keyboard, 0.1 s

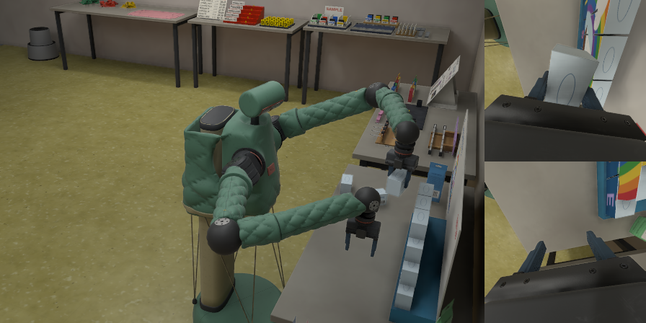R 433 1086 1442, 0 100 0, 92 0 -40, 79. L 611 938 1674, 0 100 1, 82 0 -58, 54. Base. Camera 1334, 0 46 89, 100 -1 0

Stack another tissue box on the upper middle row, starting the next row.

L> d9 f1 s15 q3 x2
